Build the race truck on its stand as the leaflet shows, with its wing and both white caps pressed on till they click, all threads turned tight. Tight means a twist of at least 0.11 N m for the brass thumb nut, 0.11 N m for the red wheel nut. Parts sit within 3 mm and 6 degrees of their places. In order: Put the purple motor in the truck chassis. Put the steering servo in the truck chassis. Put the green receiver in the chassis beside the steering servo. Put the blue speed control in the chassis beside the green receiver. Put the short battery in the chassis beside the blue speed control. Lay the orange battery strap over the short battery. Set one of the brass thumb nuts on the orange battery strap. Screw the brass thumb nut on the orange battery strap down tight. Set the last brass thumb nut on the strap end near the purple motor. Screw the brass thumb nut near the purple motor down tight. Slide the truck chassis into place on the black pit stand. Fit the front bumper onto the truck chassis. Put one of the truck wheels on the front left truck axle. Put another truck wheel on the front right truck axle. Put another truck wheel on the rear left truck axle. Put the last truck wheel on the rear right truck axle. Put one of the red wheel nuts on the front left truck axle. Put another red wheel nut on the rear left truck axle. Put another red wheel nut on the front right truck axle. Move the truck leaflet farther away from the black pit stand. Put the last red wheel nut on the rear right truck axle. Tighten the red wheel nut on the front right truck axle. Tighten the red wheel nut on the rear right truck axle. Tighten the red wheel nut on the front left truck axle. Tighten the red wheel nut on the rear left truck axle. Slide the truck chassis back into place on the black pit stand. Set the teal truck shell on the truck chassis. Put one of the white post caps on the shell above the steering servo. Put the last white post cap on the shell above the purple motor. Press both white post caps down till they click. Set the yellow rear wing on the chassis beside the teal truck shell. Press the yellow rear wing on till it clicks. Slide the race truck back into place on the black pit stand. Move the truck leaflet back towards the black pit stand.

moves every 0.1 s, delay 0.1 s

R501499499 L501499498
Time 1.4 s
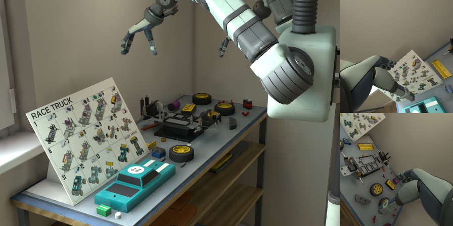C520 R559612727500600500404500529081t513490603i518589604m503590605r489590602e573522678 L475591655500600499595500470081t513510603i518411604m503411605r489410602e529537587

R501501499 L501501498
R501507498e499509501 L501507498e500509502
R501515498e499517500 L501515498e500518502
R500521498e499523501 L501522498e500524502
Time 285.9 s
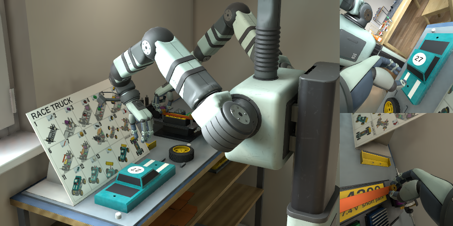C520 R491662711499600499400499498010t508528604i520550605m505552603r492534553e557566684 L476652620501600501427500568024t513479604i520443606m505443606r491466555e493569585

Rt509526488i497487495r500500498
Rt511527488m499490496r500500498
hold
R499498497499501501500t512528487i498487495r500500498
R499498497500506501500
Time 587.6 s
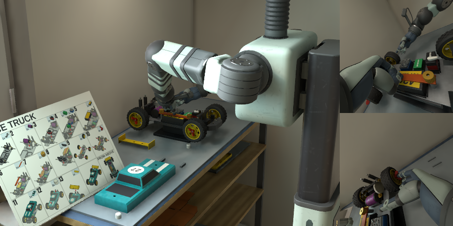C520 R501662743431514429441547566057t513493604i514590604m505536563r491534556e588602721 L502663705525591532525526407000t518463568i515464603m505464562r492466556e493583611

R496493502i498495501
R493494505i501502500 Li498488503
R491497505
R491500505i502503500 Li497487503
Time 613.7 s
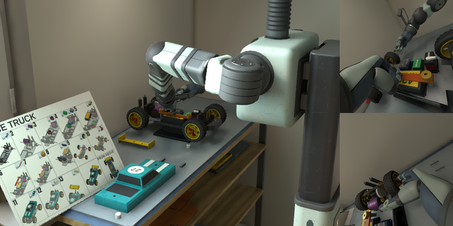C520 R498660745432513428441548564055t513493604i513585605m505536563r491534556e584604720 L502663705524591532525526407000t518463568i514460604m505464562r492466556e493584610

R506498499 Li499495501
R508500506i500513493 Li499495501
R509501513i500509494 L500511498
R509501516i500502498 L500502498i499495501
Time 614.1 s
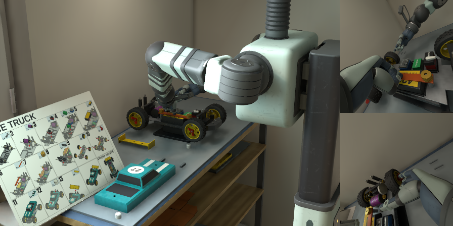C520 R501659745432513428441549564061t513493604i513597600m505536563r491534556e586603721 L502663705525591532525526407000t518463568i515462604m505464562r492466556e493584610

R508499514i500491504 L500491497i499495501
R506498508i500489505 L500481498i499495501
Ri500492503 L501474497i499498501
L502482496i500499500
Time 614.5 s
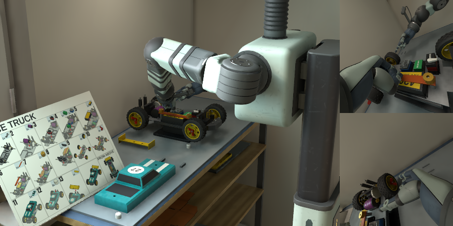C520 R504660752432513428441549564056t513493604i513588604m505536563r491534556e587606720 L502659706525592530525524406000t518463568i514460605m505464562r492466556e492577609

L502492497
Li500501500
R500500498
hold
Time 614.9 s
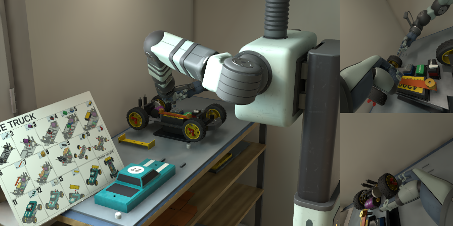C520 R504660751432513428441549564055t513493604i513585605m505536563r491534556e587606720 L502655705525592530525524406000t518463568i514459605m505464562r492466556e492576609

hold
hold
Rt500499500i502501500m500501510
Rt500498500i505503500m499509527
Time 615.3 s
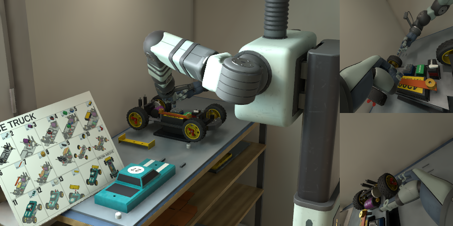C520 R504660751432513428441549564056t513493604i513586605m505536565r491534556e587606720 L502655705525592530525524406000t518463568i514460605m505464562r492466556e492576609

Rt500497499i506503499m499533539
Rt500497499i505502499m500550530
Rm501539514
Rm501524502
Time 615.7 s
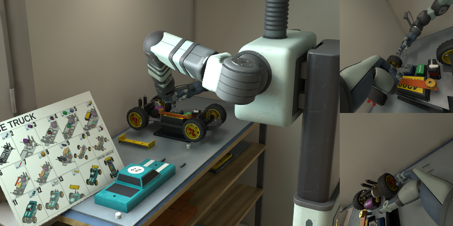C520 R504660751432513428441549564081t513490603i519586605m505581606r491534556e587606720 L502656705525592530525524406000t518463568i514460605m505464562r492466556e492576609

Rm501509499
hold
hold
R500489490504498499500t500508501i500498500m500497500 L496495487500499500500
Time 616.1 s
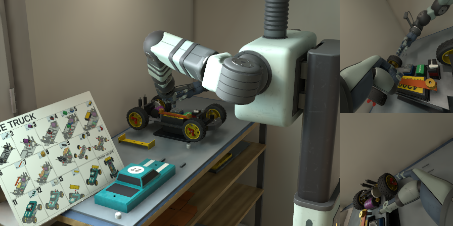C520 R504660751432513428441549564081t513490603i520586605m505589605r491534556e587606720 L502656705525592530525524406000t518463568i514460605m505464562r492466556e492576609

R502480483509496497500t500511501i500495500m500493500 L491491475499497501500
R505474478512495495500t500513501i500493500m500490500 L486486465498496501500
R506474475514494494500t500511500i501495498m500490500e516448503 L485485459497495501500e485476474
R506476474515493494500t500511500m500490500 L483484456497495501500
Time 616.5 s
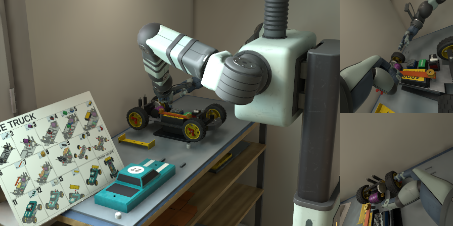C520 R505652744438528427439542567062t513504605i520576606m505579605r491534556e592586723 L497651693522593529530522407000t518463568i514460605m505464562r492466556e487567600

R505480474516492493500t500511500i500496499m500489500 L482484454496494501500
R504485476517492493500t500512500i500493500m500489500 L481486453495493502500
R503489478517492493500t500504500i500490500m500489500 L481487452495492502500
R503492478517492493500t500503500i500489500m500495500 L481489451495492502500
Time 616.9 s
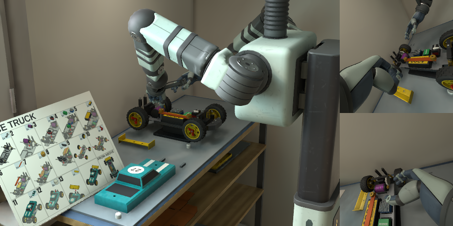C520 R507646734450551430435532569039t513516605i520569605m505566605r491534556e594569721 L489645673517595525539517409000t518463568i514460605m505464562r492466556e483555587

R503493478517493493500t500503500i500495500m500495500 L481490451495491502500
R503494478517493493500i500495500m500496500 L481492450494490502500
R503495479516492493500t500506499m500496499 L481493451493489502500
R503496480516492493500t500499500i500499500m500499500 L481494451493489502500
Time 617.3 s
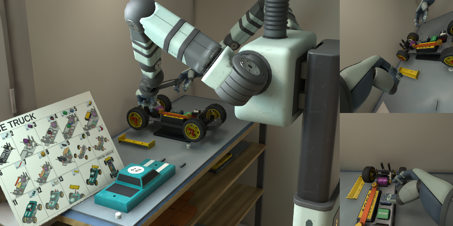C520 R509645727461569439431522569030t513518605i520562605m505561605r491534556e592560718 L482642655512597521549512414000t518463568i514460605m505464562r492466556e483548576

R503497480516492493500t500501500i500499500m500499500 L481495451493489503500e503486471
R503498480517493493500t500499500m500500501 L480496451493489503500
R503498479517492493500 L480496450493488503500
R503499480516492493500 L481496451493489502500
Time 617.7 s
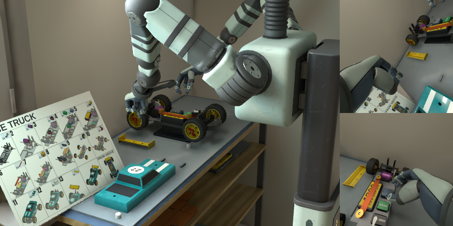C520 R510645719475585454426513566028t513519604i520560605m505560605r491534556e587549712 L473640635505599512562506422000t518463568i514460605m505464562r492466556e485541564

R503500480516493494500e482484485 L481495451494490502500
R503501479517493494500e480485484 L480495451495492502500
R503502477517492493500 L480495450496493502500
R504504474517492493500 L480495450496494501500
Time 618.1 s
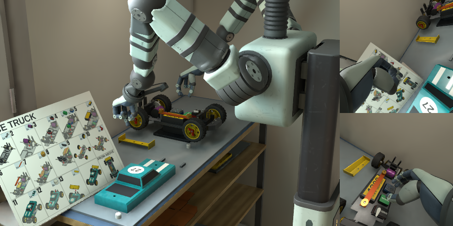C520 R512646711489597476419505558028t513519604i520560605m505560606r491534556e577540703 L464638612501600504573502431000t518463568i514460605m505464562r492466556e489537547

R505508470517493493500 L480495450497495501500
R506511469515494494500 L482495455497496501500
R505513471512494495500 L487496464498497500500
R504510480507496497500 L492497478
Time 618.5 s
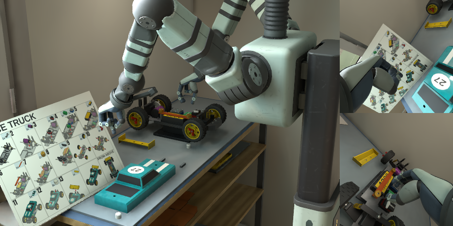C520 R515651699498600497414500551028t513519604i520560605m505560606r491534556e563537693 L457636594500600501577500436000t518463568i514460605m505464562r492466556e493538530

R503505491
L500499500499500501500
L502499502
hold
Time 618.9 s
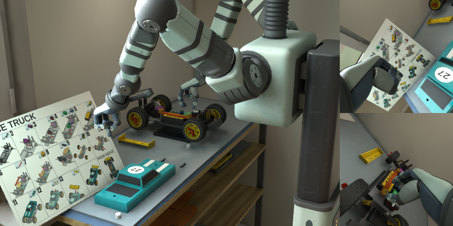C520 R515652697499600500413500550028t513519604i520560605m505560606r491534556e560537691 L456636592500600500577500436000t518463568i514460605m505464562r492466556e494538528

hold
hold
R501499499
R502498499
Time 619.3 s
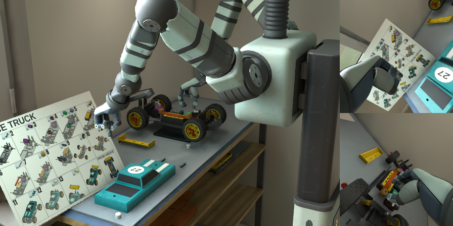C520 R515652697499600499413500550028t513519604i520560605m505560606r491534556e560537692 L456636591500600500577500436000t518463568i514460605m505464562r492466556e494538528

hold
hold
hold
R501509501
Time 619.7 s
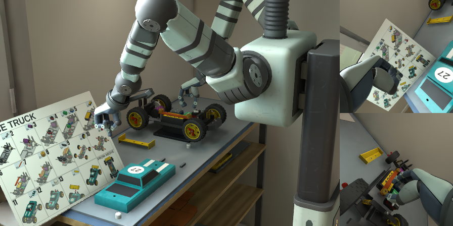C520 R516652697499600499413500550028t513519604i520560605m505560606r491534556e560537691 L456636591500600500577500436000t518463568i514460605m505464562r492466556e494538528

R501519502
R501524502
R501522502500500500500
R501514500
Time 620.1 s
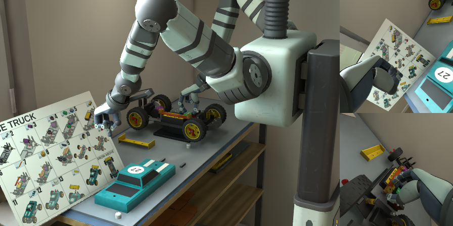C520 R515659698500600499413500550028t513519604i520560605m505560606r491534556e557542694 L456636591500600500577500436000t518463568i514460605m505464562r492466556e494538528

hold
hold
Rm500501500
Rt500501500i500499500m500498500
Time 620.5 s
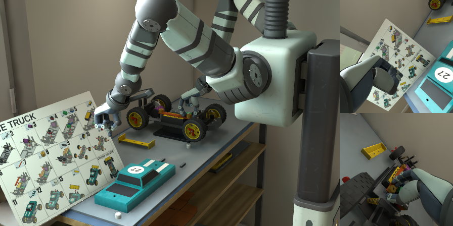C520 R516662697500600499413500550028t513519604i520560605m505560606r491534556e555546696 L456636591500600500577500436000t518463568i514460605m505464562r492466556e494538528

Rt500504500i500495500m500494500
hold
Rt500504500i500495500m500494500
Rt500504500i500495500m500494500
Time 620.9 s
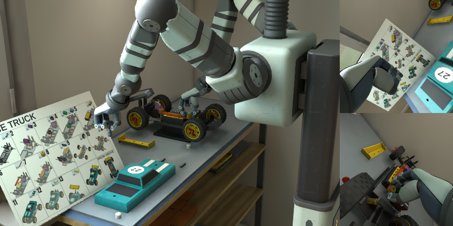C520 R515662698500600499413500550019t513523604i520555605m505554606r491534556e555546696 L456636591500600500577500436000t518463568i514460605m505464562r492466556e494538528

Ri500495500m500494500
Rt500503500i500495500m500499499
Rt500499500i500495500m500500499
Rt500504499i499498499m500496498
